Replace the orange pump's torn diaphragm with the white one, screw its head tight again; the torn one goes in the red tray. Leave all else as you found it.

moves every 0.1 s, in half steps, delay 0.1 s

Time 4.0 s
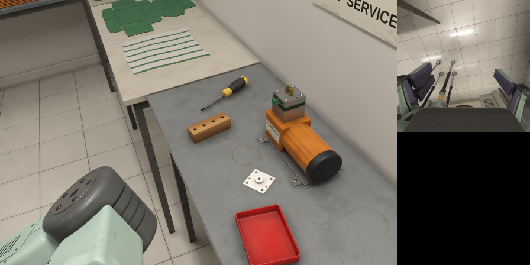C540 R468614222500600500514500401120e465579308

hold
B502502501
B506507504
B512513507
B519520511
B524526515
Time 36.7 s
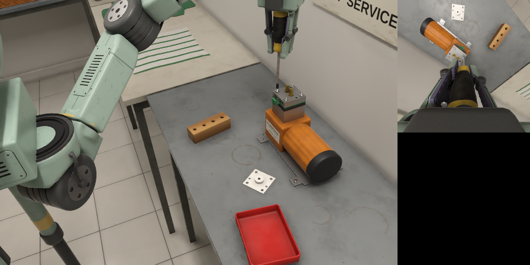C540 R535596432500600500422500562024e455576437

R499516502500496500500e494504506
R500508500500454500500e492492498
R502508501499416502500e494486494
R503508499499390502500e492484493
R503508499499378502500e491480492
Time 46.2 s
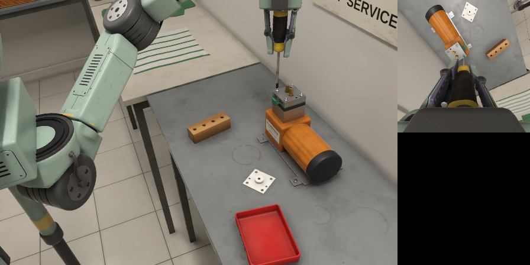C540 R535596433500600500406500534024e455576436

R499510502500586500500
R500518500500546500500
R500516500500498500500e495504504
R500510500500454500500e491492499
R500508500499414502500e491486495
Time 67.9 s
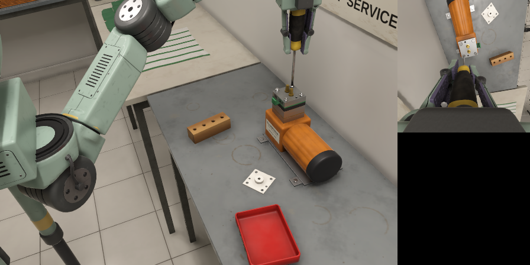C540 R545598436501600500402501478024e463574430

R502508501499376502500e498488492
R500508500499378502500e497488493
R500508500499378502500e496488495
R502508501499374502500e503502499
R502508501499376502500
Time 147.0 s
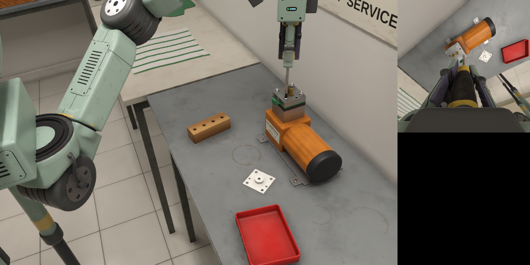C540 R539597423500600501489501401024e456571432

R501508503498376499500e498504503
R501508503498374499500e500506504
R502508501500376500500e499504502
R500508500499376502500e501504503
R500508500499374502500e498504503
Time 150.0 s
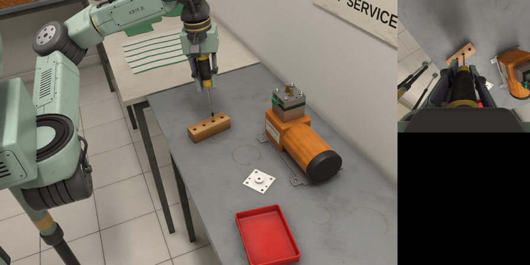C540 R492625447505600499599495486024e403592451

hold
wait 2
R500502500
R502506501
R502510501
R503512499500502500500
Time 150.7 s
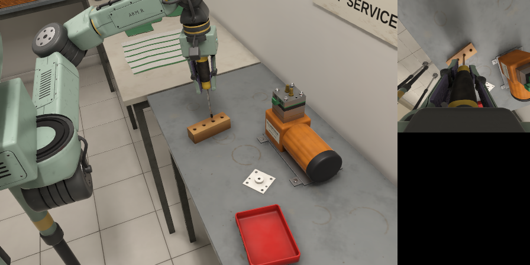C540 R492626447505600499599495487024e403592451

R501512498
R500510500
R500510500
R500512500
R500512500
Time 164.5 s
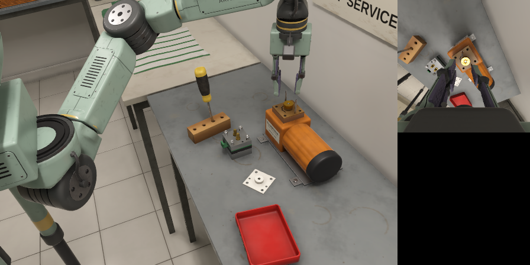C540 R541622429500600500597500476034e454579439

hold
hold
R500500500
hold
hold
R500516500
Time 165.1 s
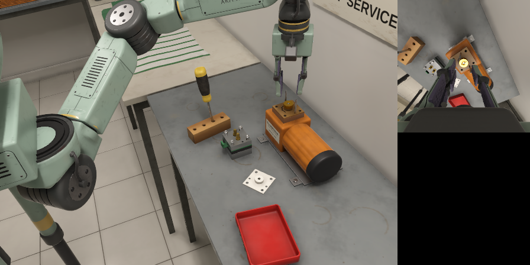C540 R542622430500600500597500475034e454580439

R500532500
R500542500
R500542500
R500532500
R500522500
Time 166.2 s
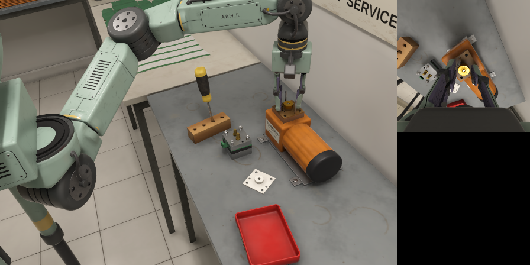C540 R542632430500600500597500476032e453585442

hold
hold
hold
hold
hold
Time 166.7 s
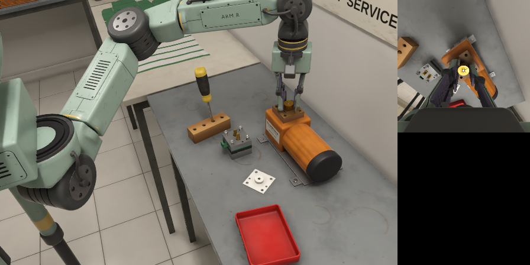C540 R542632430501600500597500475022e453585442

hold
hold
R500500500500486500500
R500500500500468500500e499488495
R500500500500438500500e502502501
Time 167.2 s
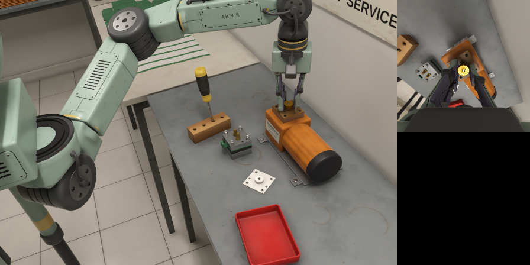C540 R542632430500600500598500482022e453585442

R500500500500412500500
R500500500498398499500
R501500498500396500500e502506501
R501500498500402500500
R503500499500418500510
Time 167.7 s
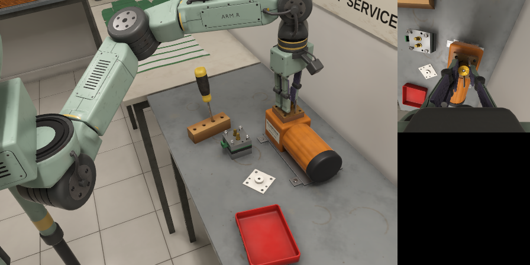C540 R542632430500600500580500559022e454585442

R503500499498462499508
R503500499498510499500
R500500500500558500500e500510504
R500500500500588500500
R500500500500602500500e503518507
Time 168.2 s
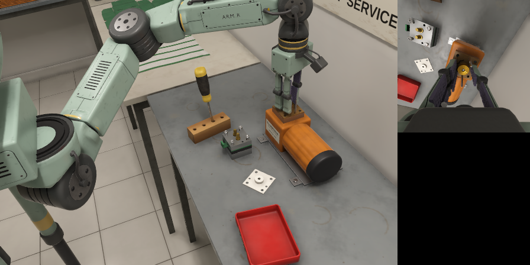C540 R542632430500600500581500559030e454585442

R500502500500604500500
R500500500500598500500
R500500500500582500489e505514503
R500500500500536500500
R500500500500488500500
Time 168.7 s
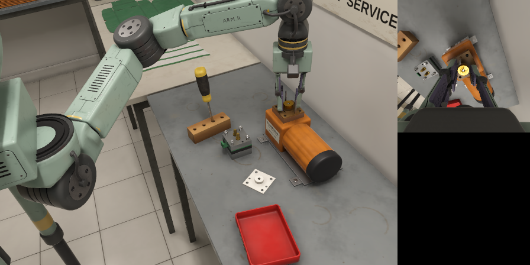C540 R542632430500600500598500480026e455591444

R500500500500442500500
R500500500500412500500e494480494
R500500500500398500500
R500500500500396500500
R500500500500404500500e495478492
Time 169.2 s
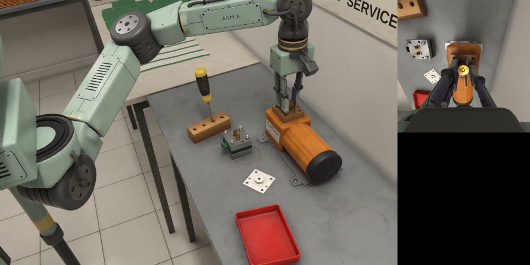C540 R542632430500600500590500544023e454587443

R500500500500418500510
R500500500500460500507
R500500500500510500500
R500500500500558500500
R500500500500590500500e504514505
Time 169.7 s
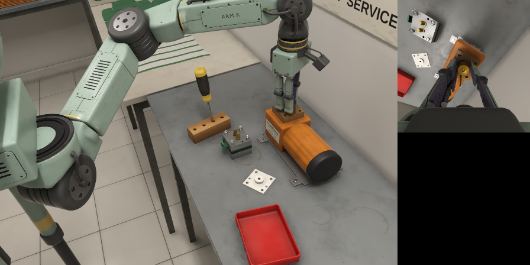C540 R542632430500600500570500571030e454585442

R500500500500602500500
R500500500500602500500
R500500500500596500500e504518505
R500502500500582500489
R500500500502538501500
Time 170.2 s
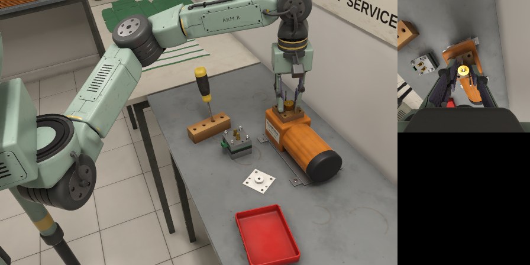C540 R542632430500600500600500490030e455590443

R500500500500488500500
R500500500500442500500e498486496
R499500502500410500500
R499500502500398500500e494478494
R500500500500396500500
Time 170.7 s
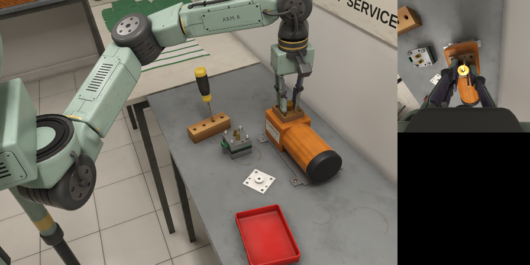C540 R542632430500600500597500526023e455589443

R500500500500402500500
R500500500500416500510e497480493
R500500500500462500507
R500498500500512500500
R500500500500558500500
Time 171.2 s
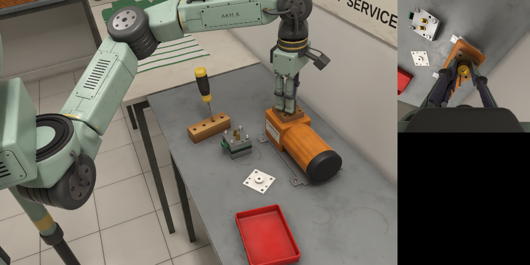C540 R542632430500600500564500577030e453584442

R500500500500588500500e504518505
R500500500500604500500
R500500500500604500500e504518505
R500500500502596501500
R500500500502582501489
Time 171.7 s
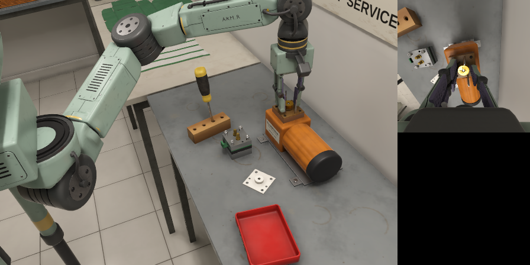C540 R542632430500600500600500506030e454589443

R500500500500538500500
R500502500500488500500
R500500500500442500500e495484497
R500500500500412500500
R500500500500396500500e494478494
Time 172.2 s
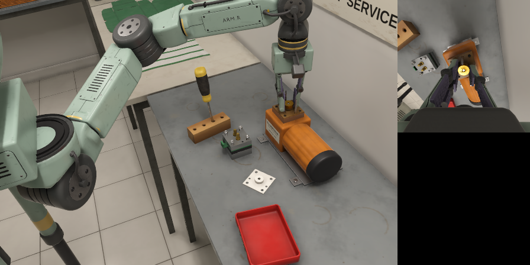C540 R542632430500600500600500508023e455590443

R502500501500398500500
R502500501501404498500e495478492
R502500501501418498510
R502500501500462500507
R502500501500512500500
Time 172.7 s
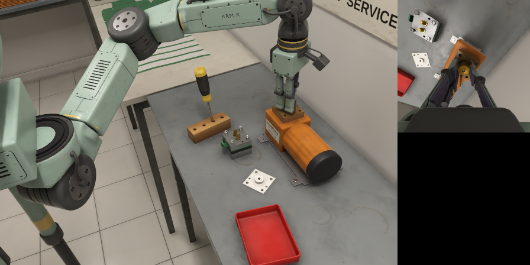C540 R542632430500600500562500578024e454585442

R500500500500558500500e500510504
R498500499501590498500
R500500500500602500500e503518507
R500500500500602500500
R501500498500598500500
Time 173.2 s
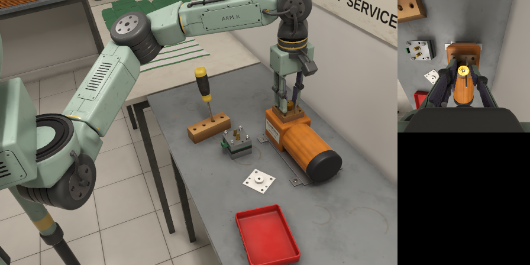C540 R542632430500600500597500524030e454588443

R500500500500582500489e502516504
R500500500500538500500
R500500500500488500500
R500500500500442500500e498486496
R500500500500410500500
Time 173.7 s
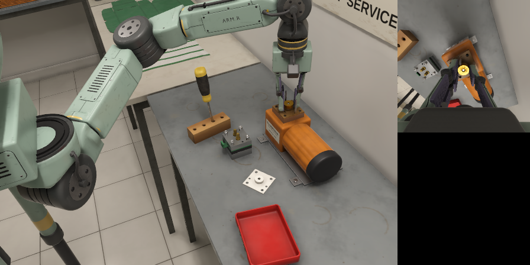C540 R542632430501600500600499490023e455591444

R500500500500396500500e497478493
R500500500500394500500
R500500500500402500500e495478492
R500500500500418500500
R500500500500450500500
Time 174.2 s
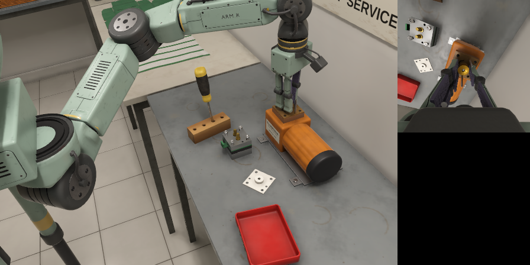C540 R542632430500600500569500572023e454585442

R500500500500482500500
hold
hold
R500500500500514500510
R500500500500532500507
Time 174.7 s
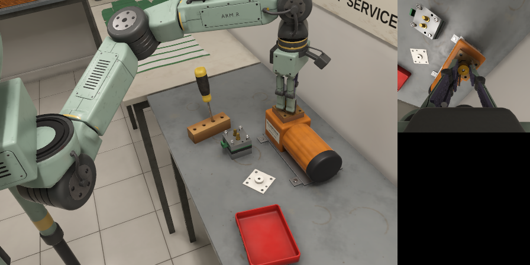C540 R542632430500600500559500581023e453584442

R500500500500562500500e502510504
R500500500500588500500
R500502500500602500500e506518506
R500502500500602500500
R498500499500598500500
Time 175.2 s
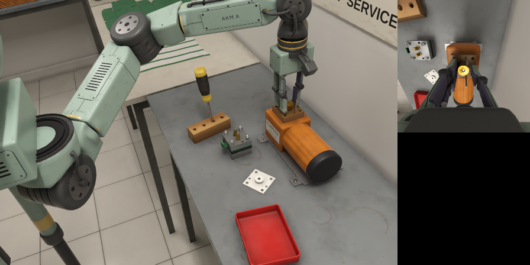C540 R542632430501600500597499524030e454588443

R500500500500580500489e505512503
R500500500502538501500
R500500500502490501500
R500500500500442500500
R499500502500412500500e496484495
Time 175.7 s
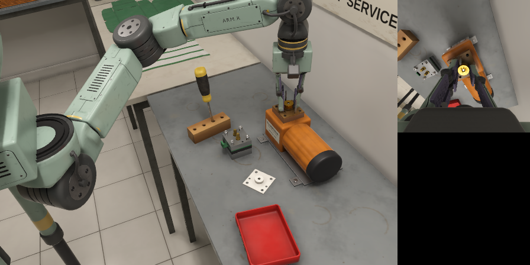C540 R542632429500600500600500490023e455590444

R499500502500396500500
R499500502500396500500e495478492
R499500502500402500500
R497500501500420500510
R497500501500462500507
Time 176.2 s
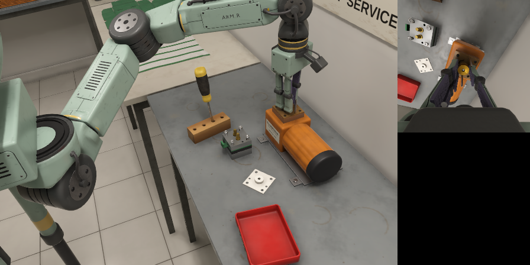C540 R542632430500600500570500571023e454586442

R498500499500510500500e498496499
R501500498500558500500e502504501
R502500501500588500500
R502500501500602500500
R500500500500602500500e506520506
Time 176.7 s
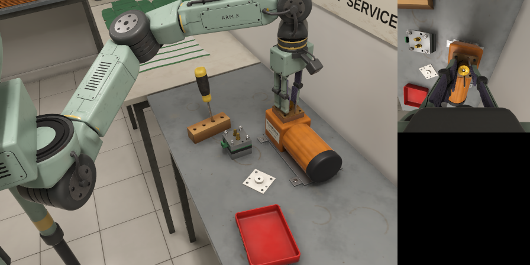C540 R542632430500600500590500543030e454587442

R501500498500598500500
R500500500500584500489
R500500500500540500500
R500500500500488500500e499490497
R500500500502442501500
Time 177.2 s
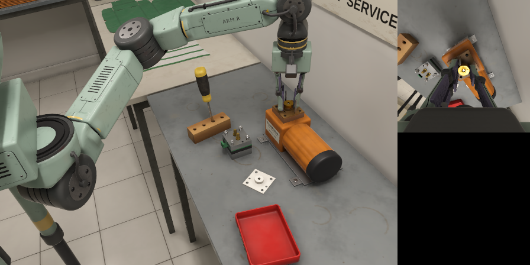C540 R542632430500600500598500482023e455592444

R500498500500410500500
R500500500500396500500e494478494
R500500500500398500500
R500500500500402500500
R500500500500416500510e495480492
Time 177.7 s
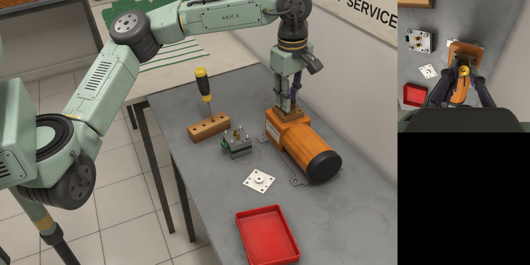C540 R542632430500600500581500559023e454587442

R500500500500460500507
R500498500500512500500
R500498500500558500500
R500500500500590500500
R500502500500602500500e506520506
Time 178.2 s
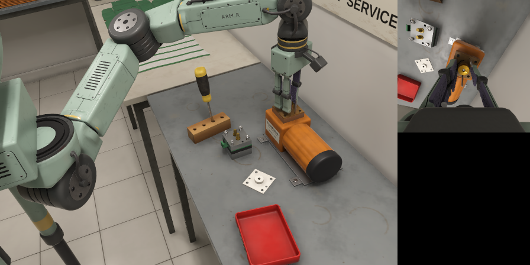C540 R542632430500600500581500559030e454586442

R500500500500602500500
R500500500500596500500e504516505
R500500500500582500489
R500500500500538500500
R500500500500490500500
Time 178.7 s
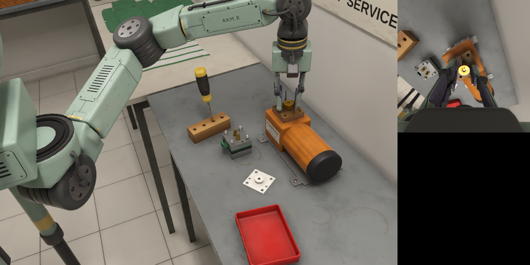C540 R542632430500600500598500480029e455591444

R500500500500442500500e498484496
R499500502500412500500
R499500502500396500500
R499500502502396501500e496476491
R500500500500400500500
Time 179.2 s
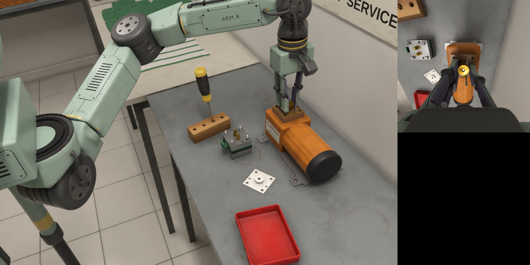C540 R542632430501600500590500543023e454588443

R500500500500418500510
R500500500500464500507
R500500500500512500500
R500500500500558500500e501506503
R500500500500588500500
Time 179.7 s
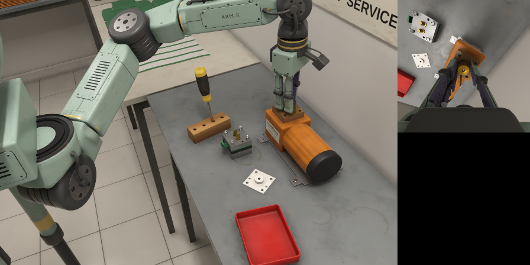C540 R542632430500600500570500571030e454586442

R500500500500602500500
R500500500500602500500e507516504
R500500500500598500500
R500500500502582501489
R500500500502538501500
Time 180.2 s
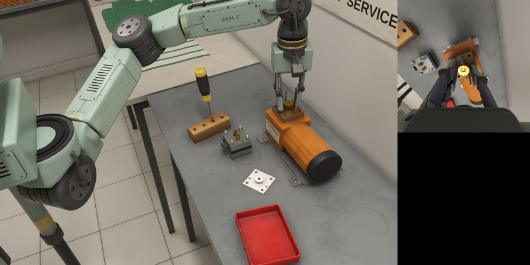C540 R542632430500600500599500490030e454590443

R500500500500488500500
R500500500500442500500e495486497
R499500502500410500500
R499500502500398500500e494478494
R497500501500398500500
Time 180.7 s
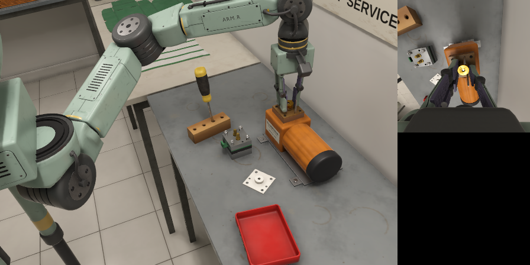C540 R542632430500600500597500526023e455589443

R498500499500402500500
R498500499500418500510e495480492
R500500500500462500507
R500500500500510500500
R500500500500558500500
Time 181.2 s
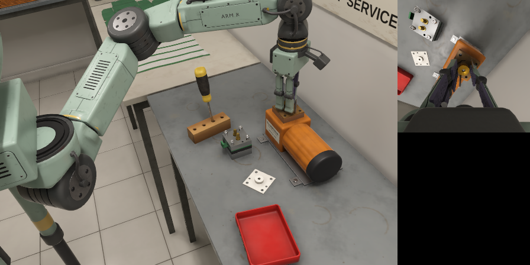C540 R542632430500600500564500577030e453585442

R500500500500590500500e503518507
R500500500500602500500
R500500500500604500500e506518506
R500502500500598500500
R500500500502582501489
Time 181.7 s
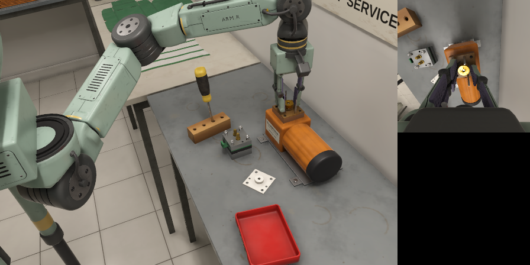C540 R542632430500600500600500505030e454589443

R500500500502536501500
R501500498500488500500e499492497
R500500500500442500500
R499500502500410500500
R499500502500396500500e494480494
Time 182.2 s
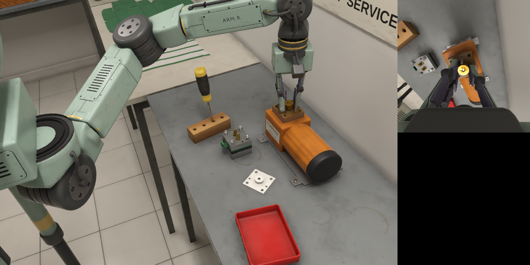C540 R542632429500600500600500507023e455590443

R499500502500396500500
R499500502500402500500e492476493
R499500502500418500500
R497500501500448500500
R498500499500480500500
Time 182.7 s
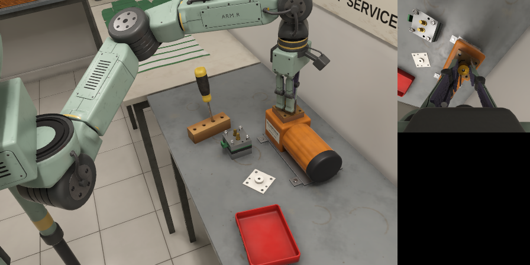C540 R542632430500600500561500579023e454585442

hold
hold
R500500500500514500510
R500500500500532500507
R500500500500562500500e502512504
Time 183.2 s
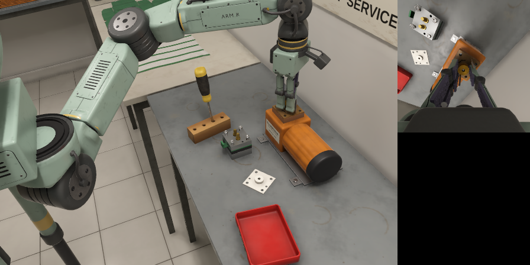C540 R542632430500600500563500578024e454585442

R500500500500590500500
R500500500500604500500e504518505
R500500500502604501500
R500500500502596501500
R500500500500582500489e505512503
